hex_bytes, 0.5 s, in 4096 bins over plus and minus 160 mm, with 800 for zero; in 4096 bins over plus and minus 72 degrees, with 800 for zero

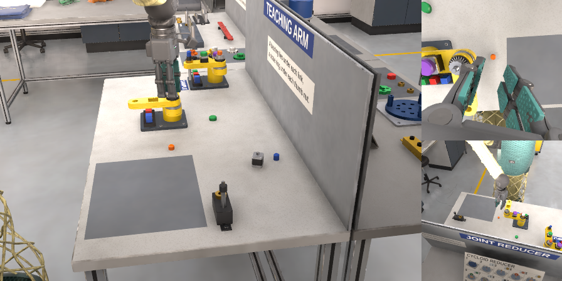R -125 464 1195, 3 100 0, -21 1 -98, 33. Base. Camera 652, -1 47 88, 100 2 0

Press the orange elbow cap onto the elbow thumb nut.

80D8C09DD82E819372B4E800800800
